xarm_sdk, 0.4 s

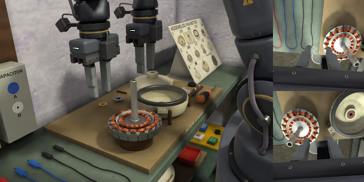R 411 18 218, 0 0 -100, 0 -100 0, 40. L 432 186 204, 0 -1 -100, 1 -100 1, 34. Base. Camera 60 577 405, 53 -77 -37, -83 -56 -3
right.set_servo_cartesian([411.5, 18.3, 218.0, 179.8, 0.0, -0.1])
right.set_gripper_position(306)
left.set_servo_cartesian([432.4, 186.4, 204.1, 179.6, 0.2, 0.4])
left.set_gripper_position(259)
base.move(0.0, 0.0, 0.0)

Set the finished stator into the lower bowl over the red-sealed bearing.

right.set_servo_cartesian([404.1, 87.0, 228.6, 180.0, -0.1, 0.0])
left.set_servo_cartesian([403.4, 276.0, 224.2, 180.0, 0.2, -0.1])
base.move(0.1, 0.0, 0.0)
